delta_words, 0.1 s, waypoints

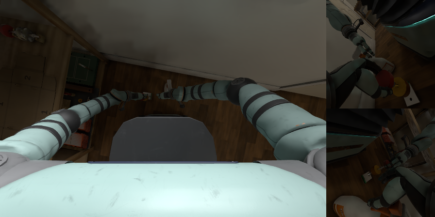R 11 823 79, 1 98 20, -99 4 -11, 54, tips 12 6 105, 18 72 105, 3 73 105. L -146 845 68, 10 99 8, -99 11 -12, 44, tips 13 -11 104, 18 -68 105, 4 -68 105. Base. Head 0 62. Camera 1035, 0 100 -1, 100 0 0

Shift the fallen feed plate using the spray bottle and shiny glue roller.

R left 5 up 10 near 10 tipaway 0 open 2t499499500i500500500m500500500 L up 2 tipaway 0 close 15t504463488i499523495m501514497 B501500500 E499498
